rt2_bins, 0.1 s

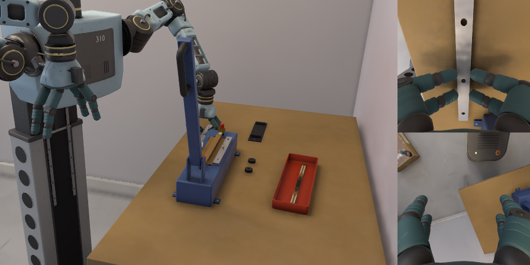R 329 -261 305, 0 0 -100, 0 100 0, 112, tips 19 -66 131, 19 66 131, -19 66 131, -19 -66 131. L 211 456 2, 0 0 -100, 95 32 0, 16, tips 19 16 109, 19 -16 109, -19 -16 109, -19 16 109. Base. Camera 1034 -813 640, -51 77 -38, 82 57 3

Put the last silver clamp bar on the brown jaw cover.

0 128 128 128 128 128 128 0 128 128 128 128 128 128 128 128 128 128 128 128 128 128 128 128 128 128 219 128 128 128 128 128 128 128 128 128 128 128 128 128 128 128
